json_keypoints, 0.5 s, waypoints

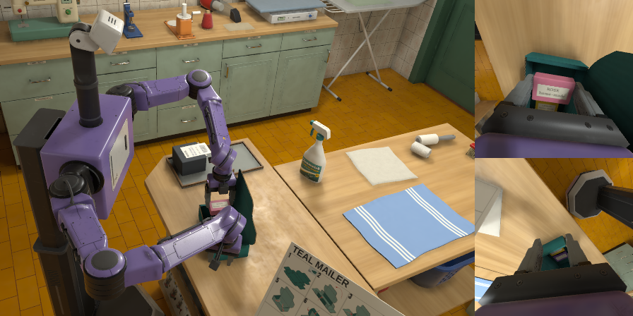R 481 -223 1036, -6 23 -97, -100 2 7, 46. L 451 99 957, 0 0 -100, 95 31 0, 78. Base. Camera 495 -1104 2111, 0 79 -62, 99 7 9
{"right": {"points": [488.6, -250.7, 1152.2, 514.2, -224.0, 1033.3, 448.1, -222.9, 1037.8]}, "left": {"points": [450.7, 99.4, 1077.4, 497.0, 114.8, 957.4, 404.3, 84.1, 957.5]}, "base": [0.0, 0.0, 0.000]}

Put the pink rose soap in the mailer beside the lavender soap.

{"right": {"points": [488.5, -250.9, 1152.2, 514.1, -224.2, 1033.3, 448.0, -223.1, 1037.8]}, "left": {"points": [450.7, 99.2, 1032.2, 494.2, 113.7, 912.2, 407.2, 84.9, 912.2]}, "base": [0.1, 0.0, 0.000]}
